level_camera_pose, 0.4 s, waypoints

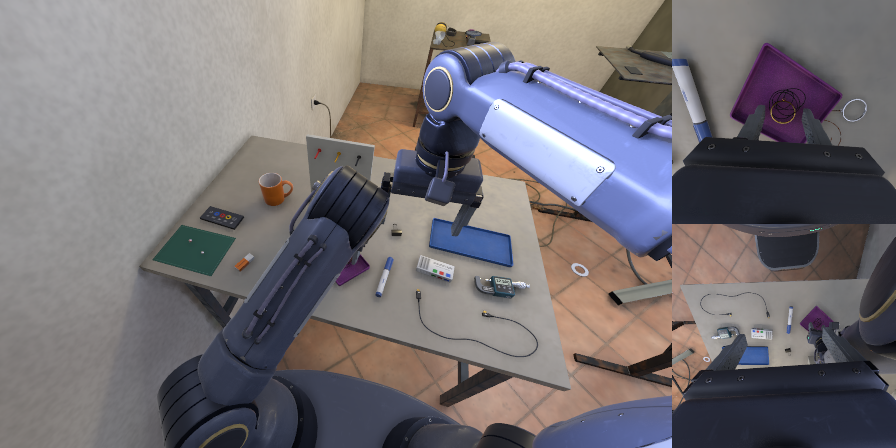R 138 353 302, 0 100 0, -98 0 22, 110. L 28 714 474, -7 99 -11, -86 0 51, 53. Camera 740, 0 77 64, 100 0 0
R535588326500600500402500522110 L507678369493599489414500551053

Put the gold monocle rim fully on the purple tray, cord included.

R534588326500600500402500522110 L508662369493599489414500551108
